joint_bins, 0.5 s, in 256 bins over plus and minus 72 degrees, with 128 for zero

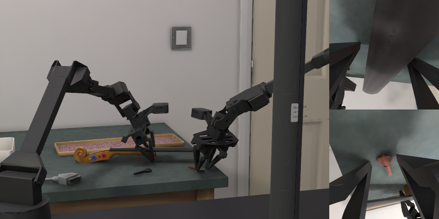R joints 60 27 95 -20 33 48, 360 -25 17, 38 30 -87, -45 89 10, 36. L joints 32 46 59 28 70 -82, 496 88 19, -13 -44 -89, 96 -27 0, 66. Camera -1058 425 461, 96 -23 -18, -24 -97 -1

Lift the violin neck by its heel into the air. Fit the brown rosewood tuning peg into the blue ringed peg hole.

128 128 128 127 127 129 46 128 129 128 128 127 128 66
